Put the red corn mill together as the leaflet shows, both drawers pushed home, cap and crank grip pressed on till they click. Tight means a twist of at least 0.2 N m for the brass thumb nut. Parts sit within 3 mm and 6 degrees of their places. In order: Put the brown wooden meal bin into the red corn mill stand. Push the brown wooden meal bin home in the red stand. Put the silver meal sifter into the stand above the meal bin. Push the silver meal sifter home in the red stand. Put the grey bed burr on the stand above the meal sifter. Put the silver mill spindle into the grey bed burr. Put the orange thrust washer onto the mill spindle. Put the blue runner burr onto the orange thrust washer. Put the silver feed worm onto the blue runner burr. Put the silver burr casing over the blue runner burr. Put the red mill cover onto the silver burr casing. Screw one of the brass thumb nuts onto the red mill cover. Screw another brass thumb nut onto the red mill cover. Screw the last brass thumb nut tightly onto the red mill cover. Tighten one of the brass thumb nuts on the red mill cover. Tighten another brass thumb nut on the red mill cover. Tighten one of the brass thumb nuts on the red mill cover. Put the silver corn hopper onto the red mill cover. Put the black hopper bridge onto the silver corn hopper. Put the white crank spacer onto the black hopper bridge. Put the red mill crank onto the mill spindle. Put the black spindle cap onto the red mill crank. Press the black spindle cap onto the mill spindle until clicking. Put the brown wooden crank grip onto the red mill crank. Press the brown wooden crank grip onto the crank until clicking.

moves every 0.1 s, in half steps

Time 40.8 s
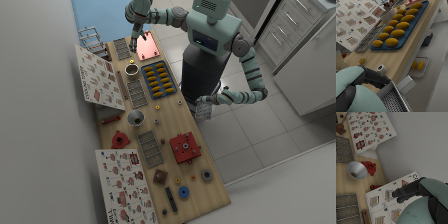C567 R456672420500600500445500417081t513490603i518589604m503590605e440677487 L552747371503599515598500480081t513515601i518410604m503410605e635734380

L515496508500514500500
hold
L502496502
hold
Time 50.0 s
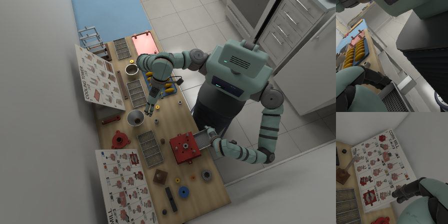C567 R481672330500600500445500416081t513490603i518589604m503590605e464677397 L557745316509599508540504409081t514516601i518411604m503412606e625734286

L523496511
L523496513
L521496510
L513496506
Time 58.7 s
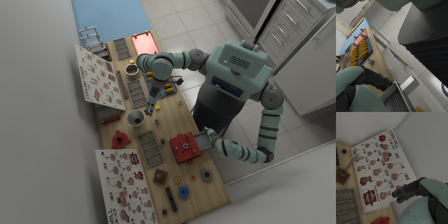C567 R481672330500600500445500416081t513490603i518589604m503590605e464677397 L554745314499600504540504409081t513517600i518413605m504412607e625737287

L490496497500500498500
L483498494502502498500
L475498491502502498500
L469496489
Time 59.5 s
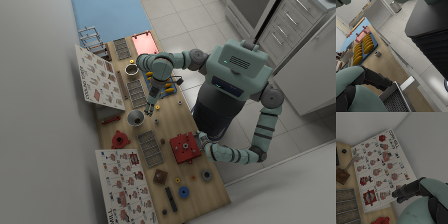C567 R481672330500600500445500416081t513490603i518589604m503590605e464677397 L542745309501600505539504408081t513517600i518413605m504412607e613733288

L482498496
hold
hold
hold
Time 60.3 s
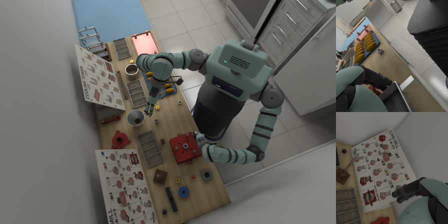C567 R481672330500600500445500416081t513490603i518589604m503590605e464677397 L539746308501600506539505408081t514518600i518412605m504411606e611733288

L504482500t500502498i500498499m500498499
L504470502t500501498i500498499m500498498
L504474502t500504497i500492496m500493496
L508482501t499504497i500486493m500491495e498496500
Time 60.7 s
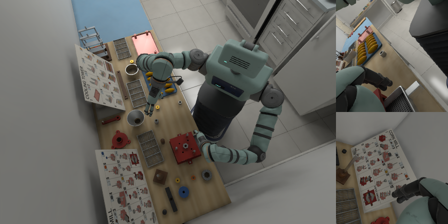C567 R481672330500600500445500416081t513490603i518589604m503590605e464677397 L539741308501600506539505408081t514521598i518412604m503408604e610729287

L514488500t499502499m500492495
L522494498t499500500i500490494
L543496497t500499501i500497497
L559498494t500499501i500499498
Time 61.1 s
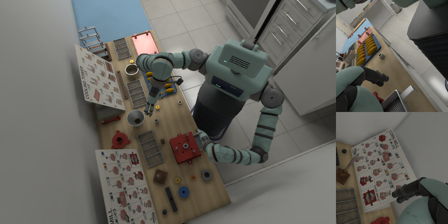C567 R481672330500600500445500416081t513490603i518589604m503590605e464677397 L545740307501600505539505408081t513522597i517402600m503400600e615730286

L567498493t500499501i500499498
L565498495t500499500i500498497
L549498497
L530500499
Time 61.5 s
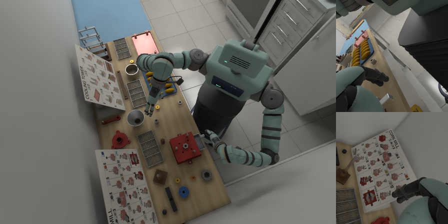C567 R481672330500600500445500416081t513490603i518589604m503590605e464677397 L557740306501600505539505408081t513521598i517402599m503400599e628730284

L518506498e512512503
L510512499
L506520501
L502524500
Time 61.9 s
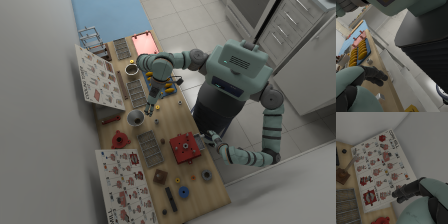C567 R481672330500600500445500416081t513490603i518589604m503590605e464677397 L560743306501600506539505408081t513521598i517401598m503400599e630733285

L498522500
L494518499
L490512499
L486506496
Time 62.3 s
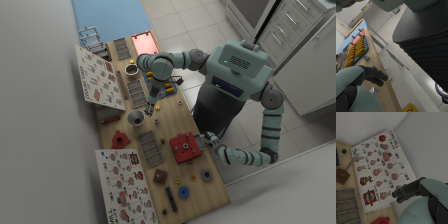C567 R481672330500600500445500416081t513490603i518589604m503590605e464677397 L558748305501600506539505408081t513521598i517401598m503400599e629736287

L477500491
L465498488
L459498487
L461496488
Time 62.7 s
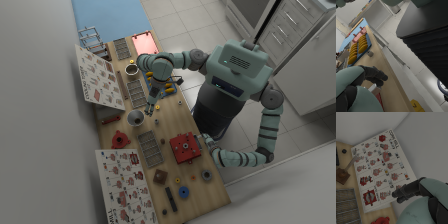C567 R481672330500600500445500416081t513490603i518589604m503590605e464677397 L551749302502600506539505408081t513521598i517401598m504400599e622735287

L471496491
L483496494
hold
L500496500
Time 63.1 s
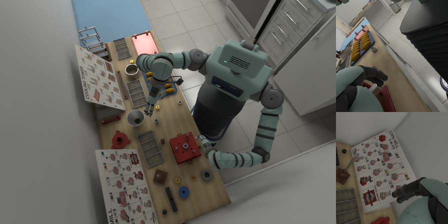C567 R481672330500600500445500416081t513490603i518589604m503590605e464677397 L546749301501600506539505408081t513521598i517401598m504400599e618734287

hold
hold
L515490506m499500500
L527482509
L527484507e518502498
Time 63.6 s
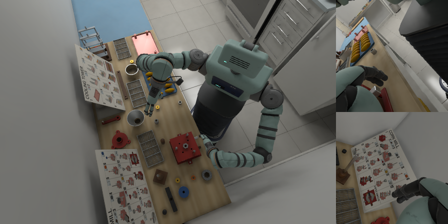C567 R481672330500600500445500416081t513490603i518589604m503590605e464677397 L549747301501600505539504408081t513521598i517401598m503400599e621733286

L524488503500498500500
L521490492500496500500
L522492482500492500500
L532490467498488500500
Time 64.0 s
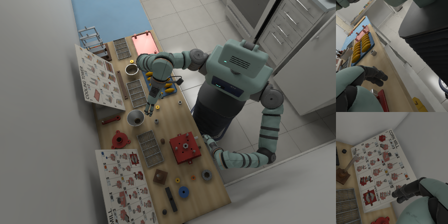C567 R481672330500600500445500416081t513490603i518589604m503590605e464677397 L554745300501600505543504410081t513521598i517401598m503400599e625733285

L542488450498482500500
L540488430498476500500
L528490413496470500500e525490495
L500492405496470500500e492490495
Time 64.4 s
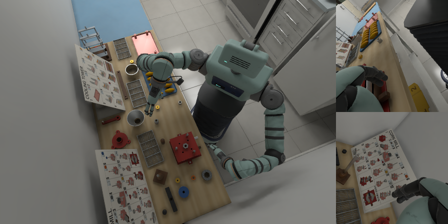C567 R481672330500600500445500416081t513490603i518589604m503590605e464677397 L562743284500600504558503419081t513521598i517401598m503400599e635730284

L474496407496470500500e464486494
L465496416494474499500e452484495
L466496428494478499500
L474496445496482500500
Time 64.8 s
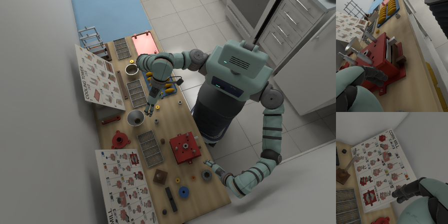C567 R481672330500600500445500416081t513490603i518589604m503590605e464677397 L555743265500600502573501432081t513521598i517401598m503400599e627727283

L482496464496488500500
L492498483496494502500
hold
hold
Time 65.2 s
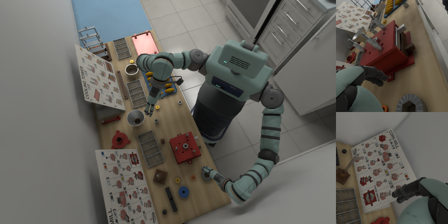C567 R481672330500600500445500416081t513490603i518589604m503590605e464677397 L553743260500600500577500436081t513521598i517401598m503400599e624726282

L500496502
hold
Li500500501
Lt500499501i500501502
Lt500496503i500505504m500503502
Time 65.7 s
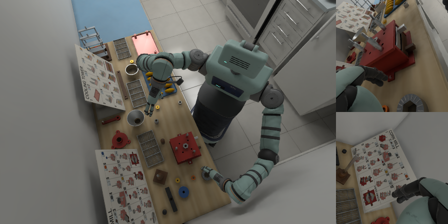C567 R481672330500600500445500416081t513490603i518589604m503590605e464677397 L553743260500600500577500436081t513520598i517401599m503400600e623726282

Lt501493504i500508505m500507504
Lt500491505i500509505m500509505
Lm500507504
hold
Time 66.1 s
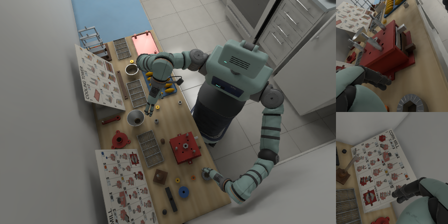C567 R481672330500600500445500416081t513490603i518589604m503590605e464677397 L553743260500600500577500436081t513512603i517410604m503409605e623726282

hold
hold
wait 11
L502496504500490500500t500493501i500505501m500503500
L501496506500478500500i500508501m500505500
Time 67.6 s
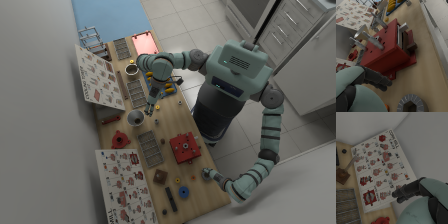C567 R481672330500600500445500416081t513490603i518589604m503590605e464677397 L553743260500600500580500440081t513507604i517414605m503411605e624726283

L503496506500470500500t500494501m500505500
L503498506500466500500m500505500
L501498506500466500500t500496500i500501500m500501500
L501496508500466500500t500499500i501500500m500503500
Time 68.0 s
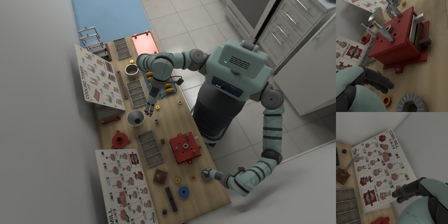C567 R481672330500600500445500416081t513490603i518589604m503590605e464677397 L553743261500600500593500463072t513502605i517419605m503416605e629729283

L501498508500464500500
L497502506500466500500e509518509
L488518503500478500500
L478534502500490500500
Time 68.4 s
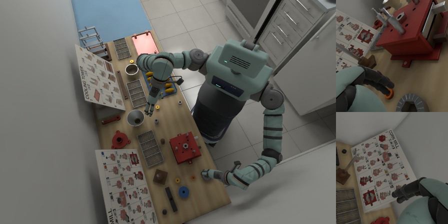C567 R481672330500600500445500416081t513490603i518589604m503590605e464677397 L551746262500600500599500483072t513503604i518419605m503418605e632733285

L480544500
L488542501
L496538502
L502530502
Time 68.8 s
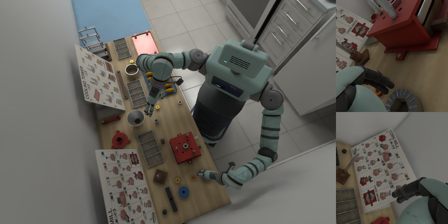C567 R481672330500600500445500416081t513490603i518589604m503590605e464677397 L548756261500600500599500483072t513503604i518419605m503418605e630738287

L502516502
L502504502
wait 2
Lt500497500i500503500m500503500
Lt500494500i500506500m500505500
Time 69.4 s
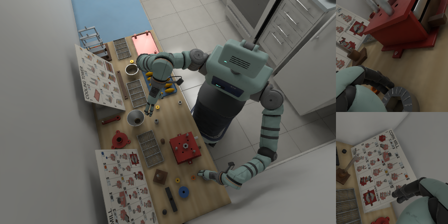C567 R481672330500600500445500416081t513490603i518589604m503590605e464677397 L548758261500600500599500483071t513502604i518419605m503419605e630739288

Lm500505500
Lt500495500i500506500m500505500
Lt499495500i500506500m500505500
Lt500495500i500506500m500505500
